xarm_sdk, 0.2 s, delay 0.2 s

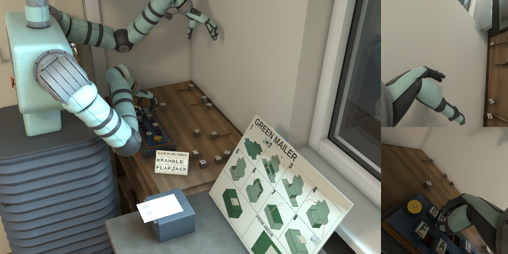R 361 64 72, 1 0 -100, 100 0 1, 14, tips 13 27 104, 20 54 105, 5 54 105. L 597 76 335, 18 12 -98, -81 58 -7, 81, tips 12 10 103, 20 -89 104, 5 -89 105. Base. Camera -42 -1314 933, 33 77 -55, 92 -39 0
right.set_servo_cartesian([361.4, 64.4, 71.9, 179.3, -0.1, 90.1])
right.set_gripper_position(146)
right.move_thumb(12.7, 27.2, 104.4)
right.move_index(20.2, 53.6, 105.3)
right.move_middle(4.7, 53.8, 105.3)
left.set_servo_cartesian([597.2, 76.3, 334.7, -175.7, 11.7, -124.5])
left.set_gripper_position(850)
left.move_thumb(12.4, 10.0, 103.4)
left.move_index(20.2, -88.7, 104.5)
left.move_middle(5.1, -89.2, 105.4)
base.move(0.0, 0.0, 0.0)

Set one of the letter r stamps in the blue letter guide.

right.set_servo_cartesian([362.0, 63.9, 68.8, 179.3, -0.1, 90.1])
right.set_gripper_position(187)
right.move_thumb(12.6, 25.0, 104.6)
right.move_index(20.4, 55.9, 105.2)
right.move_middle(4.9, 56.0, 105.0)
left.set_servo_cartesian([597.1, 76.5, 334.8, -175.7, 11.7, -124.5])
left.move_thumb(12.5, 10.1, 103.7)
left.move_index(20.3, -88.9, 104.5)
left.move_middle(5.1, -90.0, 105.3)
base.move(0.0, 0.1, 0.0)
